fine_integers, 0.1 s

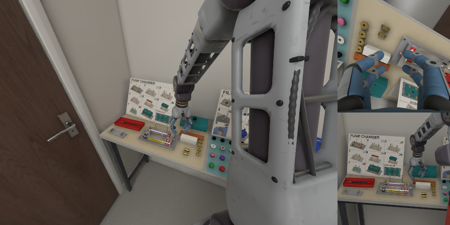R 728 -45 128, 1 0 -100, 23 97 0, 39, tips 18 -27 147, 18 28 147, -18 27 147, -18 -27 147. Base. Head -18 33. Camera 297 162 541, 80 -26 -54, -31 -95 0
72835,-4524,12776,3688,31117,16,3895,1847,-2738,14653,1842,2757,14671,-1842,2683,14720,-1842,-2691,14705,0,0,0,-3186,5739

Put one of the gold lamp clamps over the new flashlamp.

69997,-7383,10876,8773,30081,-5,3869,1847,-2747,14651,1842,2768,14665,-1842,2693,14715,-1842,-2700,14699,-4,1,3,-3163,5740
